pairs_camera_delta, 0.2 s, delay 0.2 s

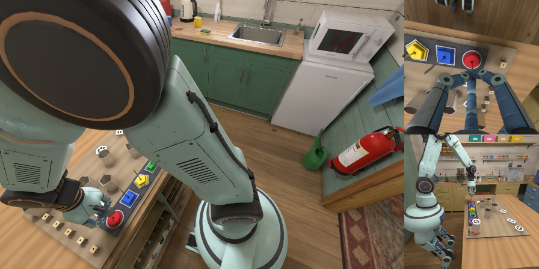R -323 256 502, 1 63 78, -69 57 -45, 0, tips 0 -5 146, 7 5 147, -8 5 147. Base. Camera 669, 0 -62 -78

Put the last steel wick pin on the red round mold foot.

position x=+0 y=+3 z=+4 grip=+1 thumb thumb_x=+0 thumb_y=+2 thumb_z=-1 index index_x=-5 index_y=-3 index_z=-3 middle middle_x=+6 middle_y=-2 middle_z=-3 | base forward=+0 left=+0 turn_left=+0.0
